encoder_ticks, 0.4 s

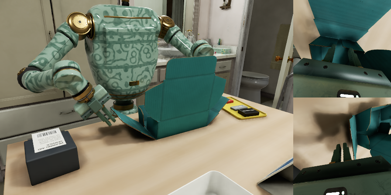R joints 30 47 -20 103 116 -105 64, 454 -253 73, 4 57 -82, 6 82 57, 8. L joints 55 24 -50 100 101 -132 7, 492 120 82, 7 -9 -99, 99 -10 8, 40. Torso joints 307. Base. Camera 1047 -460 372, -81 49 -33, 51 86 0
2385,2584,1819,3219,3362,852,2775,8,2679,2325,1480,3189,3200,542,2129,40,307,0,0,2048

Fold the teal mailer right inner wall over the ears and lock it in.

2411,2558,1798,3245,3363,873,2812,14,2668,2323,1481,3180,3190,548,2117,42,307,0,0,2048
